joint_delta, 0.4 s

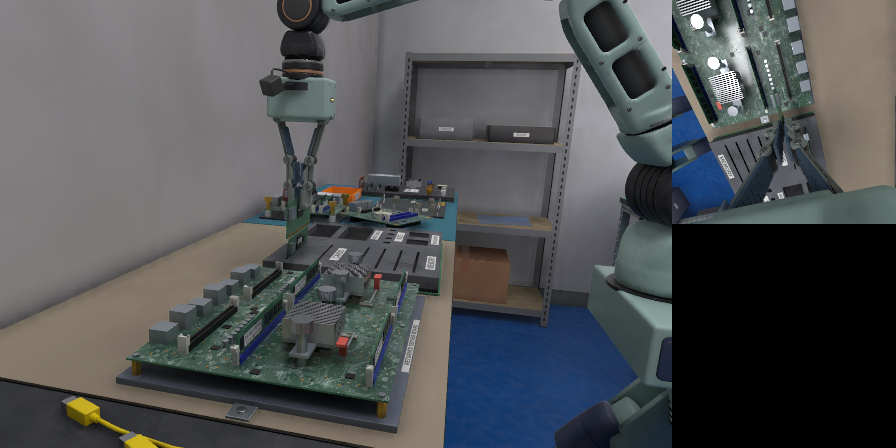R joints -13 30 -15 76 8 75 89, 583 33 127, 0 0 -100, 100 -1 0, 5. Torso joints 271. Base. Camera 354 792 252, 21 -96 -21, -97 -22 3

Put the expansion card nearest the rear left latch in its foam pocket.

R586495485531506481390495
